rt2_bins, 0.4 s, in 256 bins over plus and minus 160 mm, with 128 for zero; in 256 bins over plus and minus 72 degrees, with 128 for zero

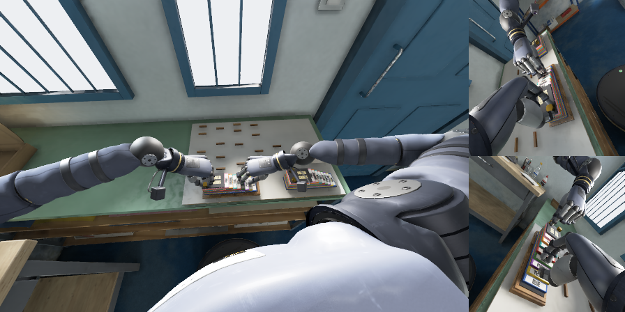R 336 -172 63, 12 32 -94, 31 89 34, 15, tips 15 32 124, 24 62 125, 6 62 125, -10 40 66, -21 39 59. L 370 -25 103, 0 -1 -100, 18 98 0, 4, tips 13 -33 125, 18 -60 126, 6 -44 70, -10 -41 63, -21 -40 57. Base. Head -23 55. Camera 116 -28 598, 53 -22 -82, -39 -92 0

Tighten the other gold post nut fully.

0 128 128 128 128 128 128 208 128 128 128 128 128 128 128 128 128 128 128 128 128 128 128 128 128 128 128 128 128 255 120 142 132 134 115 134 128 128 128 128 128 128 128 128 128 128 128 128 128 128
